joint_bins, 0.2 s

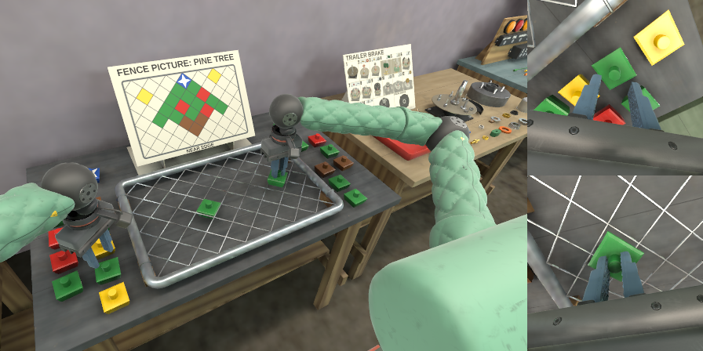R joints 93 65 -81 123 97 -99 71, 627 -320 91, 0 0 -100, 22 98 0, 16. L joints 116 48 -111 117 -75 82 -87, 677 193 83, 0 0 -100, -48 88 0, 36. Torso joints 471. Base. Camera 143 245 710, 53 -55 -65, -68 -73 7

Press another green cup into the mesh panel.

123 129 126 129 122 133 128 0 126 128 124 129 124 123 129 84 128 128 128 128
